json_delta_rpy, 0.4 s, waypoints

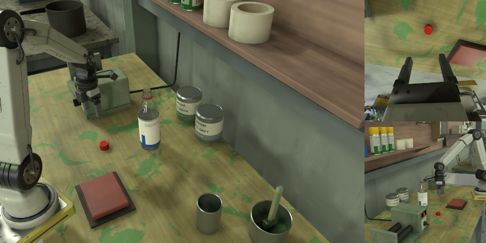R 444 167 175, 0 0 -100, 0 -100 0, 56. Camera -42 -631 799, 61 51 -61, 64 -77 1

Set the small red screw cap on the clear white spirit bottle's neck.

{"arm": {"position": {"x": 11.2, "y": -13.1, "z": -138.3}, "rotation": {"roll": 0.0, "pitch": -0.1, "yaw": 0.0}}}
